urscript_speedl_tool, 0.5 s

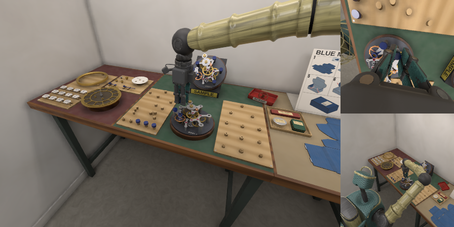R 50 356 564, 1 100 0, 52 0 85, 16. Base. Camera 454, 0 61 79, 100 0 0

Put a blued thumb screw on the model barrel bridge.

speedl(in_tool([0.001, -0.002, 0.010, 0.00, 0.00, 0.00]), a=5)
rq_move(232)
set_base([0.000, 0.000, 0.000])
